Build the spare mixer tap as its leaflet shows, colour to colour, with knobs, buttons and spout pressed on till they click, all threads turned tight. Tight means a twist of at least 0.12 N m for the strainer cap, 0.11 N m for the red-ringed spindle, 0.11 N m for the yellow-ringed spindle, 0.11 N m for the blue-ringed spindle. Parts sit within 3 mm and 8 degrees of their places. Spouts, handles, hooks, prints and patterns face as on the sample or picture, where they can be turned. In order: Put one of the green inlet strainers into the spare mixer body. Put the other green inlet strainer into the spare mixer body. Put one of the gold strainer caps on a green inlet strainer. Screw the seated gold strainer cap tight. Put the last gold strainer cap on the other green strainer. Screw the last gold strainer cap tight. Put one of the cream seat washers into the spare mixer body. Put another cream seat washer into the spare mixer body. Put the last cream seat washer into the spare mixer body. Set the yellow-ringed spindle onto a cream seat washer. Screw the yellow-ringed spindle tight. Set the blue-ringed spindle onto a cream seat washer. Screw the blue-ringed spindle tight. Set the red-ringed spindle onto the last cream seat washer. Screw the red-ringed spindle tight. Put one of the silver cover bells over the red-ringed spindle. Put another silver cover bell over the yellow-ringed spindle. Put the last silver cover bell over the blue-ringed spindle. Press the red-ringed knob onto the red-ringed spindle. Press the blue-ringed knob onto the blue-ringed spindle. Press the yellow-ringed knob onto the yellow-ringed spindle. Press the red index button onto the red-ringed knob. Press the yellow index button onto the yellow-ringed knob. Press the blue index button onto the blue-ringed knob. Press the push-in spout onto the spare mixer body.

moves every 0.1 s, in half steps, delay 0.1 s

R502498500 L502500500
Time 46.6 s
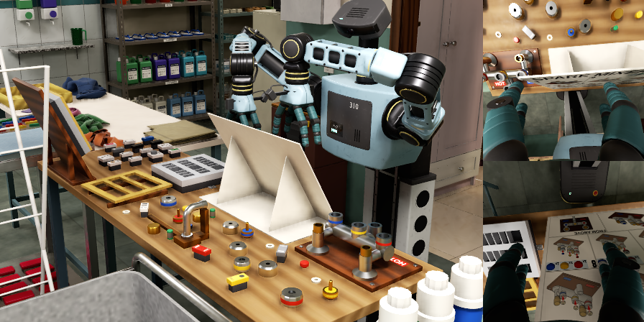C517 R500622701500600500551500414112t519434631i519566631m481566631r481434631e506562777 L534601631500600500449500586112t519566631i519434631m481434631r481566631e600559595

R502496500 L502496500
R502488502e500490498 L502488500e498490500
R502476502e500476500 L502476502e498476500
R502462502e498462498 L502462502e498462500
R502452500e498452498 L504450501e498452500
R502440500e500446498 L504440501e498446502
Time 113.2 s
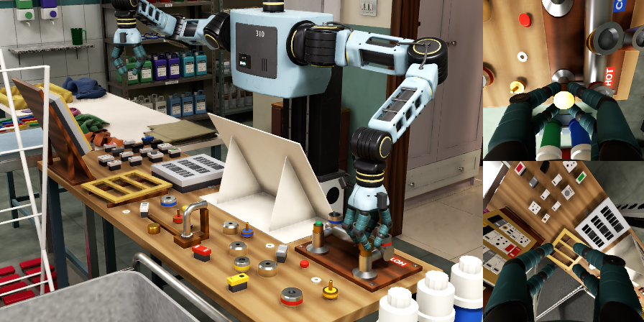C517 R409578748500600500599500484027t519478631i519522631m481522631r481478631e445555808 L567642562500600500586500551007t519513630i519489630m481487630r481514630e609553616

L500498502500632500500t500493497i500510495m500512495r500488495
L500498500500646500500t500492497i500512494m500514494r500487494e500500500
L500498500500650500500t500491496i500514493m500515493r500485493
L500498500500650500500e500498500
L500498500500650500500
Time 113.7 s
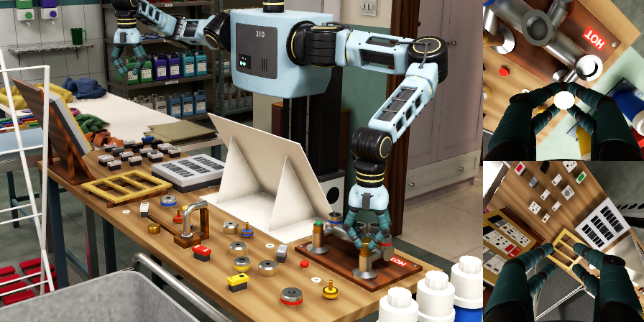C517 R410578748500600500599500484027t519478631i519522631m481522631r481478631e445555808 L567643562500600500590500457006t519511629i519490629m481488630r481513630e609552616

L500498500500648500500i500513494
L500498500500648500500e500496500
L500498500500650500500
L500498500500650500500e500500500
L500498500500650500500
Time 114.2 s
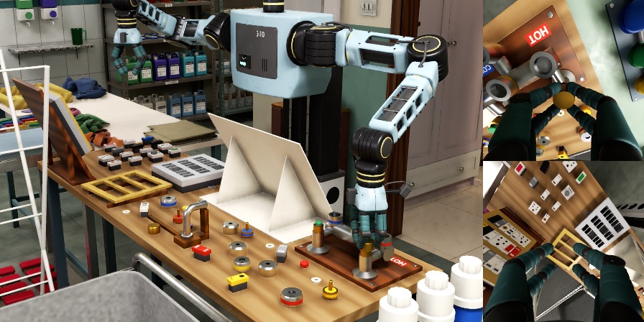C517 R410578748500600500599500484027t519478631i519522631m481522631r481478631e445555808 L568643562500600500501500400005t519511629i519490629m481488630r481513630e609551615

L498496500500648500500e500498500
L498496500500650500500
L498498500498650500500e500498500
L498498502498650500500
L498496502500648500500e500500502
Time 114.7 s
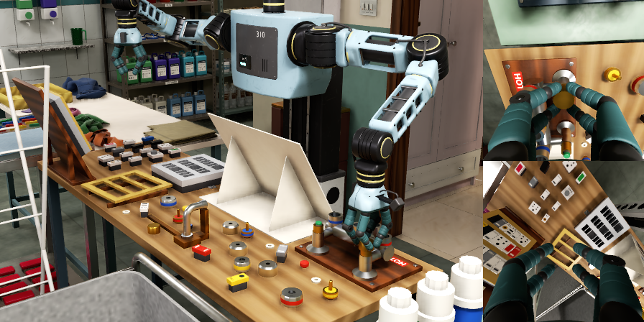C517 R410578748500600500599500484027t519478631i519522631m481522631r481478631e445555807 L568643562500600500411500455005t519511629i519490629m481488630r481513630e608550615

L498496502500648500500
L498498502500650500500
L498498502500650500500e500500502
L498498502500650500500
L498496502500648500500
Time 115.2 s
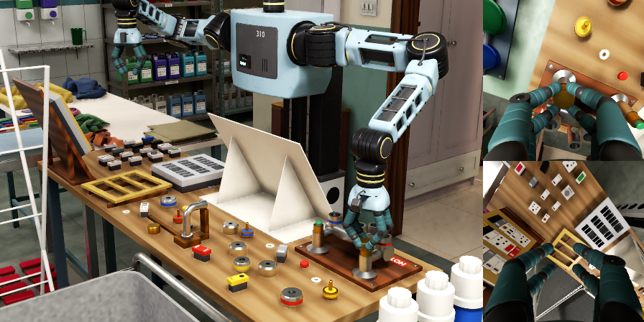C517 R410578748500600500599500484027t519478631i519522631m481522631r481478631e445555808 L568643562500600500414500551005t519511629i519490629m481488630r481513630e608550614

L500496502500650500500e500500502
L500498502500650500500
L500498502500650500500
L500496502500640500500r500486494
L500496502500600500500t499498499i500507497m500508496r500492497e500498498
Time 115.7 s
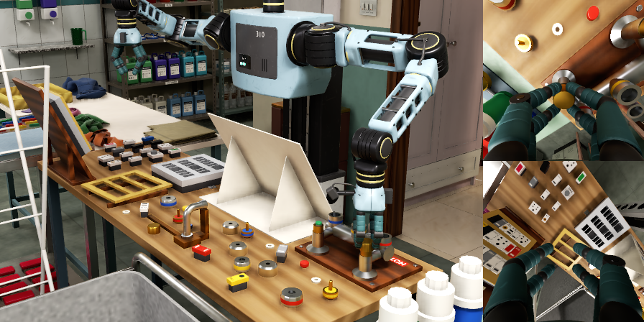C517 R410578748500600500599500484027t519478631i519522631m481522631r481478631e445555808 L567643562500600500519500598005t519511629i519490629m481488630r481513630e608549614

Lt499507501i500495500m500496500r500503500
Lt499513502i500486501m500488501r500511501
Lt499513502i500485502m500487501r500512501
L500498502500500500500t500511501i500486501m500489501r500512501
Lt500504501i500494501m500495501r500506501
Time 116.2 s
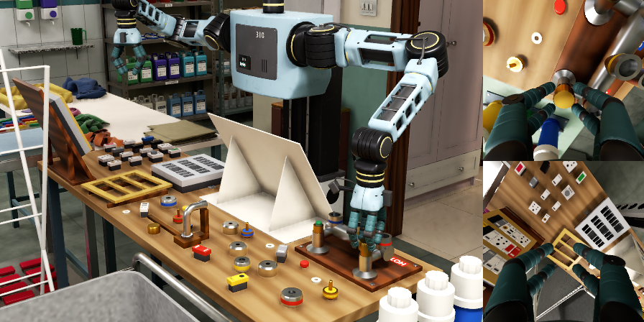C517 R409578748500600500599500484027t519478631i519522631m481522631r481478631e445555807 L567643562500600500550500587029t518523631i519478631m481478631r481522631e608549614

Lt500501500i500498500r500502500
L502500502t500499500r500499500
hold
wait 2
L500498502500450500500
Re500500498 L500498502500400500500e500504502
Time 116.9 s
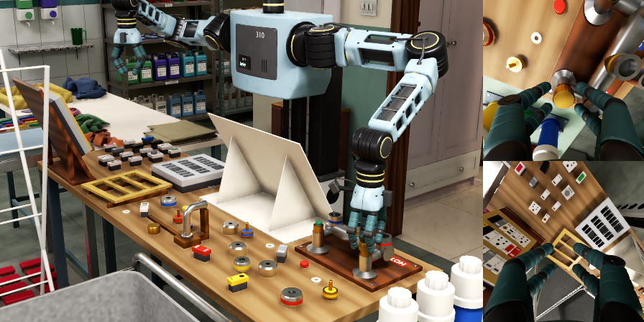C517 R410578748500600500599500484027t519478631i519522631m481522631r481478631e445555807 L567643562500600500550500587035t518525631i519474631m481475631r481525631e608549614

L500500502500362500500
L502500502500354500500
L502500502500352500500e500506502
L500498502498352500500
L500498500498350500500
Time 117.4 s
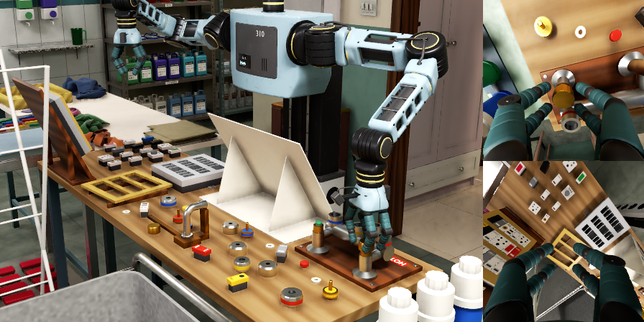C517 R410578748501600500599499484027t519478631i519522631m481522631r481478631e445556807 L567643562500600500454500589035t518525631i519474631m481475631r481525631e608549614

L500498502500350500500e500504502
L502500502500350500500
L500500502500352500500e502506504
L502500502500352500500
L500498502500352500500e500506502
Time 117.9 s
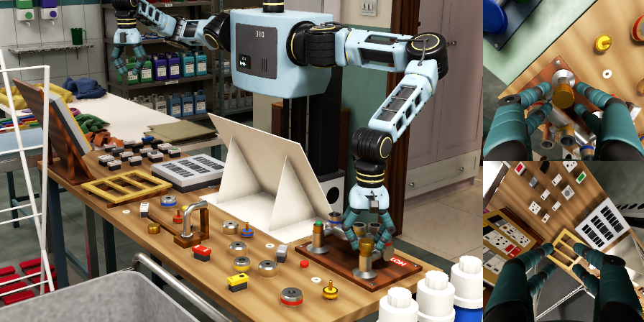C517 R410578748501600500599499484027t519478631i519522631m481522631r481478631e445556807 L567643562500600500400500497035t518525631i519474631m481475631r481525631e608550615

L500498502500350500500
L500498502498350500500e502506504
L500500502498350500500
L500500502500352500500
L500498500500352500500e500506502
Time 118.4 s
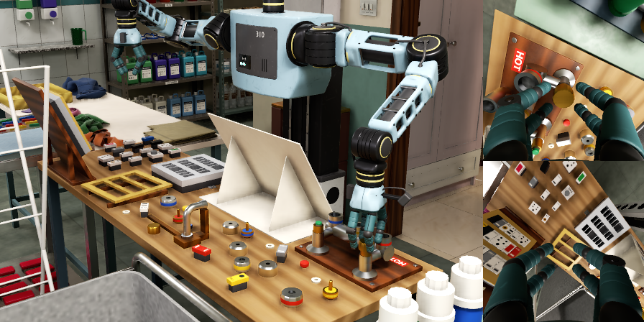C517 R410578748501600500599499484027t519478631i519522631m481522631r481478631e445556807 L567643562500600500449500414035t518525631i519474631m481475631r481525631e609551615

L502500500500350500500
L502498500500350500500
L502500502500350500500e502502504
L500498502500352500500
L500500502500352500500t500496500i500504500m500504500r500496500e502506504
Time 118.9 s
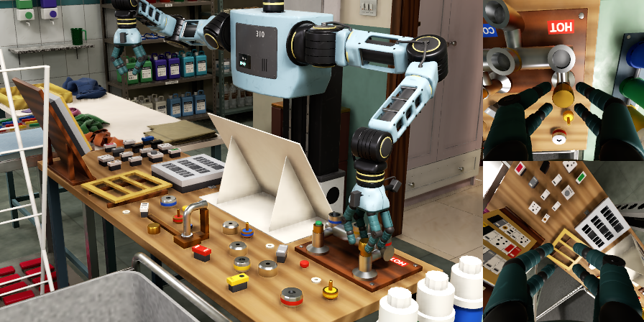C517 R410578748500600500599500484027t519478631i519522631m481522631r481478631e445556807 L567643562500600500564500423034t518525631i519475631m481475631r481525631e609551615

L500498502500352500500t500496499i500505499m500506498r500495499
L500500502500350500500t500497500i500504500m500504500r500497500e503510506
L500498502500350500500t500496499i500505499m500507498r500494499
L502500502498358502500t500496501i500503501m500503501r500497501
L502500502498400500500t500493500i500506500m500505500r500494500
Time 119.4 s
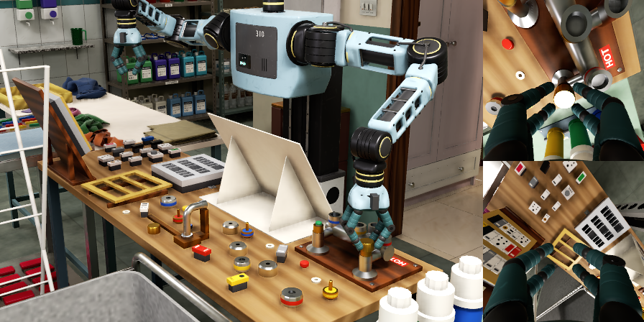C517 R409578748500600500599500484027t519478631i519522631m481522631r481478631e445556807 L567643562501600500599499512026t518521631i519479630m481480631r481521631e609553616

Lt500497499i500506499m500505499r500495499
L500498502500484500500t500496500i500503500m500504500r500496500
Lt500496500i500504500m500504500r500496500
Li500503501m500499501r500501501
Lt500502500i500503501
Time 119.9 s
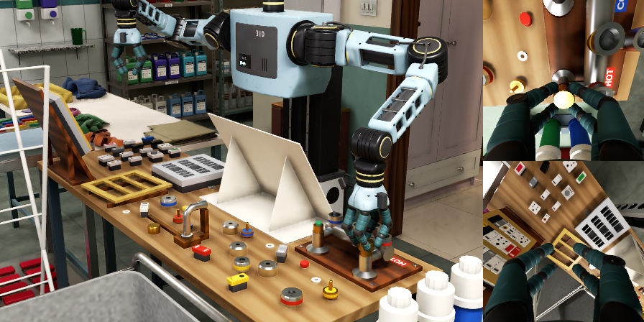C517 R410578748500600500599500484027t519478631i519522631m481522631r481478631e445556807 L567643562500600500584500554013t518515631i519486631m481485631r481515631e609553616

Lt500498499i500501499m500503499r500497499
Lt500494497i500507496m500510496r500490496
Lt500490497i500511495m500514495r500486495
L502500500500508500500m500513495
L500498502500550500500i500510496r500488495e502504504
L500498502500598500500t500493497m500512495r500488495
